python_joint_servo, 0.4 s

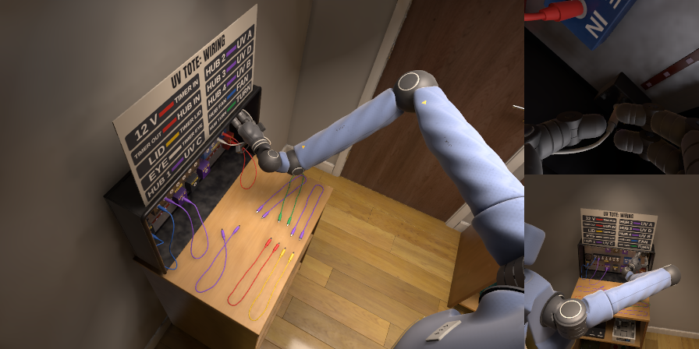R joints 94 34 -136 96 59 -74 35, 1036 -278 281, 96 -26 5, 13 63 76, 8, tips 0 -17 158, 15 13 159, -15 14 159. Torso joints 783. Base. Camera 311 341 1132, 41 -45 -79, -68 -73 7
arm.servo_j([1.642, 0.602, -2.382, 1.674, 1.033, -1.295, 0.614])
arm.gripper.move(0.008)
arm.move_thumb(0.000, -0.017, 0.158)
arm.move_index(0.015, 0.013, 0.159)
arm.move_middle(-0.015, 0.014, 0.159)
torso.move(0.783)
base.move(0.000, 0.000, 0.000)

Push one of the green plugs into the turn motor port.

arm.servo_j([1.709, 0.565, -2.518, 1.743, 1.211, -1.362, 0.536])
arm.gripper.move(0.020)
arm.move_thumb(0.000, -0.022, 0.158)
arm.move_index(0.015, 0.020, 0.160)
arm.move_middle(-0.015, 0.021, 0.160)
torso.move(0.781)
